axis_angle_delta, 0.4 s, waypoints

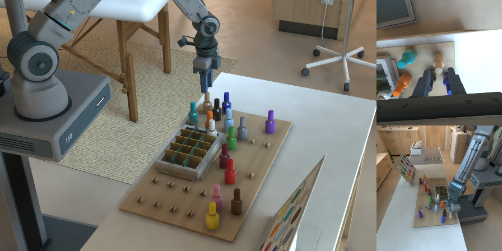R 434 385 112, 1 0 -100, 10 100 0, 32. Base. Camera 897 -1148 1043, -27 78 -56, 95 31 -3

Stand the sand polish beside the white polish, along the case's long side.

position: 0.1 -0.2 -3.2; rotation: -0.53 0.85 -0.09 0.1
base: 0.0 0.0 0.0
